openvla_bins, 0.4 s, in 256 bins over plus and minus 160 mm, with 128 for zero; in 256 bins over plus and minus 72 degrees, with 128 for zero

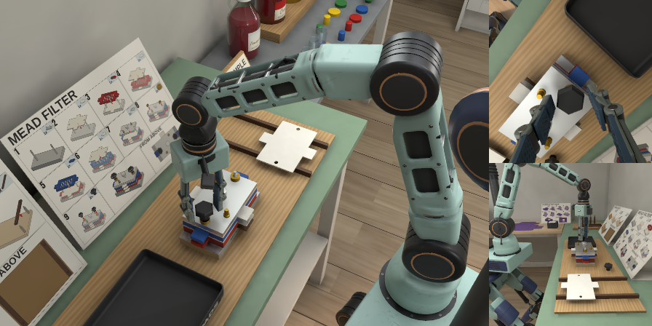R -84 89 1141, -1 69 73, -88 34 -33, 52. Base. Camera 1824, 1 -69 -73

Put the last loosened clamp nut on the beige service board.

128 128 128 127 191 194 96 128 128 128
